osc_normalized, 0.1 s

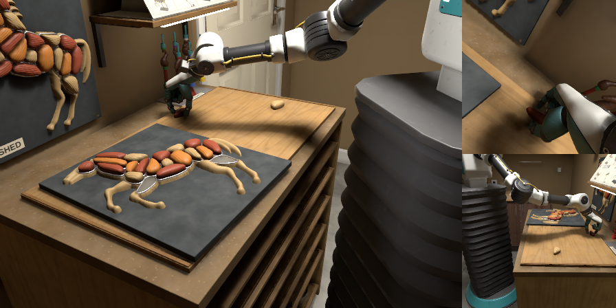R 411 -660 28, 0 0 -100, 79 -61 0, 19, tips 15 23 124, 15 71 126, 7 44 74, -10 40 66, -22 39 59. Base. Camera 465 455 471, -16 -86 -47, -98 19 -1

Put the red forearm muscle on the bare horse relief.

[0.000, 0.000, 0.000, 0.000, 0.000, 0.000, 0.85, 0.000, 0.013, 0.000, 0.000, -0.016, -0.003, 0.000, 0.000, 0.000, 0.000, 0.000, 0.000, 0.000, 0.000, 0.000, 0.000, 0.000, 0.000]
